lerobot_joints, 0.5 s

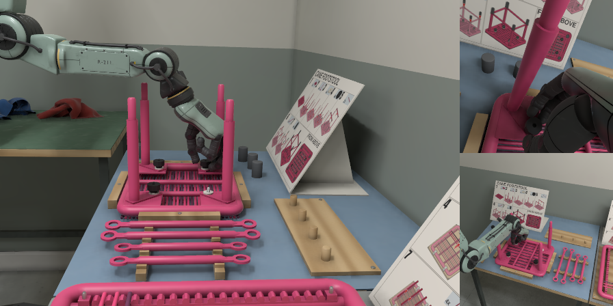R joints -6 6 82 5 -58 14, 590 107 56, -13 22 -97, 99 -8 -15, 28, tips 18 32 148, 32 79 150, 8 79 149, -14 50 73. Torso joints 826. Base. Camera 834 -947 372, -16 95 -27, 98 18 3
{"j1.pos": -6.5, "j2.pos": 6.0, "j3.pos": 82.3, "j4.pos": 5.0, "j5.pos": -58.4, "j6.pos": 14.3, "grip.pos": 24, "thumb_x.pos": 18.3, "thumb_y.pos": 32.1, "thumb_z.pos": 148.1, "index_x.pos": 31.7, "index_y.pos": 79.2, "index_z.pos": 150.2, "middle_x.pos": 8.3, "middle_y.pos": 79.1, "middle_z.pos": 149.4, "ring_x.pos": -14.1, "ring_y.pos": 50.5, "ring_z.pos": 73.0, "t1.pos": 826.4, "forward.pos": 0.0, "left.pos": 0.0, "turn_left.pos": 0.0}

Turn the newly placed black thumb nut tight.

{"j1.pos": -3.1, "j2.pos": 8.6, "j3.pos": 78.9, "j4.pos": 15.7, "j5.pos": -61.1, "j6.pos": -7.5, "grip.pos": 16, "thumb_x.pos": 19.0, "thumb_y.pos": 37.5, "thumb_z.pos": 148.8, "index_x.pos": 30.7, "index_y.pos": 73.2, "index_z.pos": 150.2, "middle_x.pos": 8.2, "middle_y.pos": 74.7, "middle_z.pos": 150.4, "ring_x.pos": -13.9, "ring_y.pos": 48.1, "ring_z.pos": 79.6, "t1.pos": 826.4, "forward.pos": 0.0, "left.pos": 0.0, "turn_left.pos": 0.0}
